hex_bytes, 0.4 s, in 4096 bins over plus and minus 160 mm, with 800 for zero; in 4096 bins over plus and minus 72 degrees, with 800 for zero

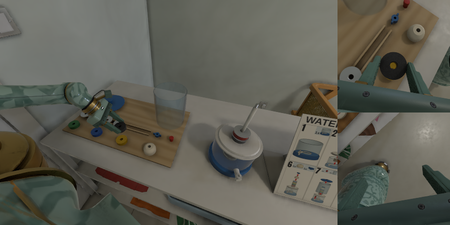R 438 601 -139, 0 100 0, 72 0 -69, 110. L -217 448 406, 56 83 3, 4 1 -100, 51. Base. Head 36 42. Camera 1338, 0 67 74, 100 0 0

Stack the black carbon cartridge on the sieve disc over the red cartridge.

800800800800800800000D7E95388B8208067CEA08800800800800800
